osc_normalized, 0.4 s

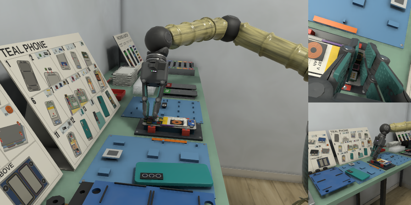R 631 238 60, -18 49 -86, 93 35 1, 14. Camera 309 859 338, 42 -84 -34, -89 -46 4

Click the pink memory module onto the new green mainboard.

[-0.001, -0.006, -0.038, 0.000, 0.000, -0.001, 0.86]
